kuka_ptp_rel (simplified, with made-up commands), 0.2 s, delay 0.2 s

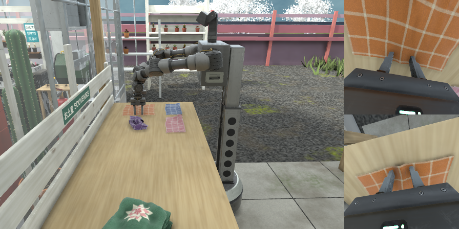R joints 84 19 -116 67 -62 4 47, 597 -227 813, 0 -1 -100, -100 -7 0, 41. L joints 82 -13 -123 47 -62 15 -110, 581 -5 813, 0 0 -100, -100 -7 0, 43. Torso joints 773. Base. Camera 304 1778 1486, 1 -93 -36, -100 -1 0

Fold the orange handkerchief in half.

R: PTP_REL {A1 -0.05, A2 0.42, A3 0.21, A4 0.46, A5 0.38, A6 -0.17, A7 -0.02}
R: GRIP(44.1)
L: PTP_REL {A1 -0.01, A2 -0.02, A3 -0.02, A4 -0.05, A5 0.00, A6 0.03, A7 -0.01}
